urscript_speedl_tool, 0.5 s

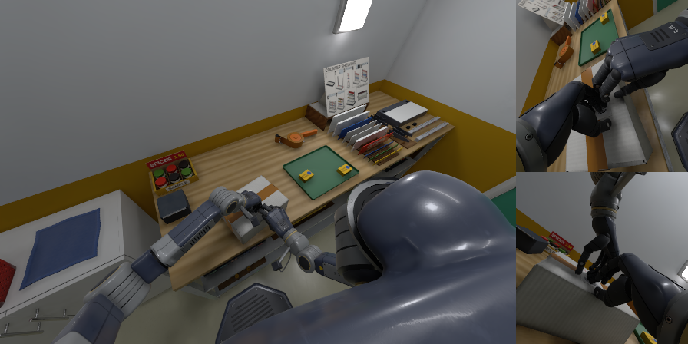R 20 657 314, -44 66 61, -39 -76 53, 11, tips 15 36 123, 24 62 125, 6 63 126, -10 41 66, -21 39 60. L -25 660 323, -4 100 -5, -65 -6 -76, 24, tips 15 -28 124, 21 -67 126, 4 -66 126, -13 -66 122, -28 -68 109. Base. Head -29 51. Camera 781, 0 77 63, 100 0 0

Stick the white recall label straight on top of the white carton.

speedl(in_tool([0.000, 0.000, -0.001, 0.00, 0.00, 0.00]), a=5) # right
rq_move(168) # right
set_thumb([-0.001, -0.009, 0.000]) # right
set_index([0.000, 0.000, 0.000]) # right
set_middle([0.000, 0.000, 0.000]) # right
set_ring([0.000, 0.000, 0.000]) # right
set_little([0.000, 0.000, 0.000]) # right
speedl(in_tool([-0.103, -0.014, 0.008, 0.00, 0.00, 0.00]), a=5) # left
rq_move(193) # left
set_thumb([0.000, 0.000, 0.000]) # left
set_index([0.000, 0.000, 0.000]) # left
set_middle([0.000, -0.002, -0.001]) # left
set_ring([0.000, 0.000, 0.000]) # left
set_little([0.000, 0.000, 0.000]) # left
set_base([0.000, 0.000, 0.000])
set_head([0.00, 0.00])
